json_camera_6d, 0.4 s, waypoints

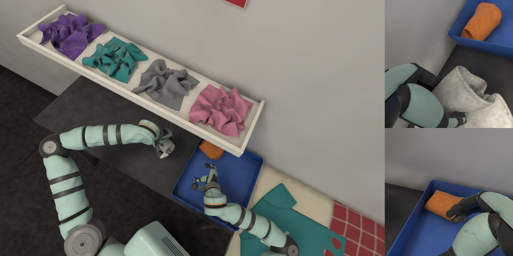R 38 190 883, -53 2 85, 63 -66 41, 66, tips 13 1 105, 18 80 105, 3 79 105. L -123 65 909, -21 52 82, -68 53 -51, 13, tips 13 -26 105, 18 -51 105, 4 -53 105. Base. Camera 1776, 12 -45 -89
{"right": {"position": [0.038, 0.190, 0.883], "rotation": [-0.563, -0.755, -0.337, 0.631, -0.656, 0.414], "gripper": 0.066, "thumb": [0.013, 0.001, 0.105], "index": [0.018, 0.080, 0.105], "middle": [0.003, 0.079, 0.105]}, "left": {"position": [-0.123, 0.065, 0.909], "rotation": [0.702, 0.670, -0.243, -0.680, 0.527, -0.511], "gripper": 0.013, "thumb": [0.013, -0.026, 0.105], "index": [0.018, -0.051, 0.105], "middle": [0.004, -0.053, 0.105]}, "base": [0.000, 0.000, 0.000]}

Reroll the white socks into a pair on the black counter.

{"right": {"position": [-0.038, 0.151, 0.905], "rotation": [-0.336, -0.758, -0.559, 0.696, -0.599, 0.395], "gripper": 0.058, "thumb": [0.013, 0.005, 0.105], "index": [0.018, 0.076, 0.106], "middle": [0.003, 0.075, 0.105]}, "left": {"position": [-0.123, 0.065, 0.909], "rotation": [0.701, 0.670, -0.243, -0.680, 0.526, -0.511], "gripper": 0.000, "thumb": [0.013, -0.031, 0.103], "index": [0.017, -0.047, 0.104], "middle": [0.004, -0.051, 0.105]}, "base": [0.000, 0.000, 0.000]}
